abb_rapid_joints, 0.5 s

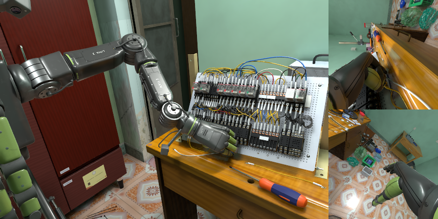R joints 116 11 -90 84 -100 87 -107, 522 32 295, 0 0 -100, 100 0 0, 96, tips 15 -12 123, 21 106 124, 4 106 125, -13 107 122, -28 104 102. L joints -51 102 13 105 3 -42 61, 470 559 14, 22 68 -70, -97 22 -9, 0, tips 21 -44 80, 17 -49 125, 6 -44 75, -10 -41 66, -22 -39 60. Torso joints 298. Camera 767 28 425, -68 63 -38, 71 69 -12
T_ROB_R: MoveAbsJ [116.1,10.9,-89.8,84.0,-100.4,87.0,-106.5], vmax, fine, tool0;
T_ROB_R: g_MoveTo 96.0;
T_ROB_R: Set_thumb [14.9,-12.0,123.1];
T_ROB_R: Set_index [21.1,105.6,124.2];
T_ROB_R: Set_middle [3.9,106.3,125.3];
T_ROB_R: Set_ring [-12.6,106.7,121.6];
T_ROB_R: Set_little [-28.2,104.3,102.2];
T_ROB_L: MoveAbsJ [-50.8,102.4,13.4,104.9,2.6,-42.4,60.9], vmax, fine, tool0;
T_ROB_L: g_MoveTo 0.0;
T_ROB_L: Set_thumb [21.2,-44.3,80.4];
T_ROB_L: Set_index [17.0,-48.8,124.8];
T_ROB_L: Set_middle [6.0,-43.7,74.7];
T_ROB_L: Set_ring [-10.1,-40.6,66.0];
T_ROB_L: Set_little [-21.9,-38.7,59.9];
Set_torso [298.1];

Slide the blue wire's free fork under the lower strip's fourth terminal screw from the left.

T_ROB_R: MoveAbsJ [116.1,10.8,-89.9,83.9,-100.4,87.0,-106.6], vmax, fine, tool0;
T_ROB_L: MoveAbsJ [-40.4,94.9,7.5,103.0,-0.5,-28.9,50.1], vmax, fine, tool0;
T_ROB_L: Set_thumb [20.9,-43.9,80.4];
T_ROB_L: Set_index [15.7,-56.0,126.3];
T_ROB_L: Set_middle [6.0,-43.7,74.9];
T_ROB_L: Set_ring [-10.1,-40.6,65.8];
T_ROB_L: Set_little [-21.8,-38.7,59.8];
